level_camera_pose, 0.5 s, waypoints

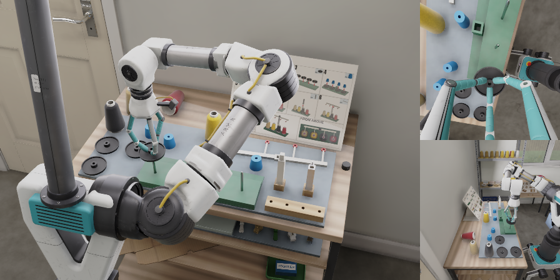R -209 968 1026, 0 100 0, -57 0 -82, 15, tips 0 -14 199, 12 7 199, -12 6 199. Base. Camera 1103, -3 68 74, 100 4 0
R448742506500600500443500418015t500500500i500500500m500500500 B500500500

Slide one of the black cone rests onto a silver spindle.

R448760506499600500443500418000t500511496i487491495m513491495
